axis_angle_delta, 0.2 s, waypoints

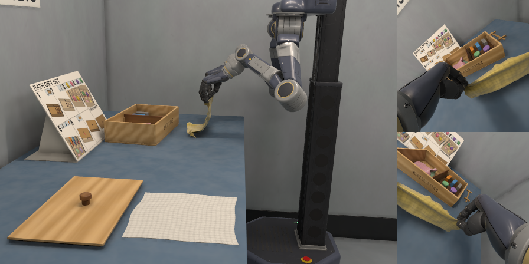R 392 -55 162, 18 6 -98, 98 2 18, 0, tips 15 35 124, 21 49 125, 7 46 125, -12 47 122, -28 49 110. L 388 157 163, 18 -6 -98, -98 -1 -18, 0, tips 15 -53 119, 22 -56 126, 4 -56 127, -13 -47 121, -27 -49 109. Base. Camera 268 1873 475, 9 -96 -26, -100 -10 2

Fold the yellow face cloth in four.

right position: -2.1 -0.3 -1.5; rotation: -0.15 0.99 0.00 2.6; thumb: 0.4 3.2 -1.6; index: -0.3 -1.9 -1.0; middle: -0.3 -0.9 -0.5; ring: 0.0 0.0 0.0; little: 0.0 0.0 0.0
left position: -2.0 0.3 -1.5; rotation: 0.18 0.98 -0.02 2.6; thumb: 0.4 -1.7 -1.1; index: -0.2 2.1 -1.0; middle: 0.1 1.2 -0.6; ring: 0.0 0.0 0.0; little: 0.0 0.0 0.0
base: 0.0 -0.1 0.0
